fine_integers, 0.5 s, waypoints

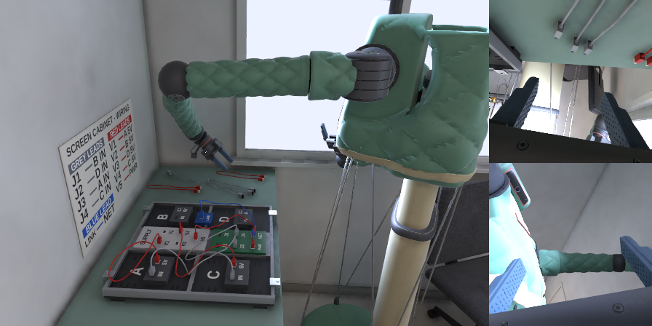R 244 -190 1178, 20 47 86, 98 -15 -14, 110. L 646 53 1008, -71 -19 -68, 20 -98 5, 71. Base. Camera -108 1272 1664, 44 -80 -41, -87 -48 1
24442,-18960,117834,-5416,-2564,-16387,11000,64649,5279,100759,27518,2517,-11923,7145,0,0,0

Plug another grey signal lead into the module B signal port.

24457,-18949,117798,-5423,-2570,-16386,11000,63691,5539,97742,28439,1486,-12359,7145,4,-2,-5
